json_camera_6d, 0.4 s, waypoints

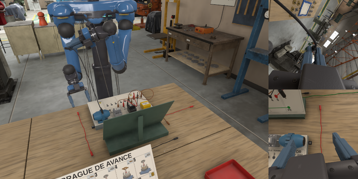R -337 83 1090, 36 93 -4, -83 30 -47, 94. L -330 -220 877, -91 41 -1, -24 -53 -81, 10. Base. Camera 846, -2 -86 -51
{"right": {"position": [-0.337, 0.083, 1.090], "rotation": [0.429, -0.205, -0.880, -0.827, 0.302, -0.474], "gripper": 0.094}, "left": {"position": [-0.330, -0.220, 0.877], "rotation": [0.337, 0.739, -0.583, -0.236, -0.534, -0.812], "gripper": 0.010}, "base": [0.000, 0.000, 0.000]}

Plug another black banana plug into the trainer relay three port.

{"right": {"position": [-0.337, 0.082, 1.090], "rotation": [0.431, -0.204, -0.879, -0.826, 0.303, -0.475], "gripper": 0.094}, "left": {"position": [-0.335, -0.225, 0.869], "rotation": [0.321, 0.724, -0.610, -0.270, -0.548, -0.792], "gripper": 0.000}, "base": [0.000, 0.000, -0.001]}
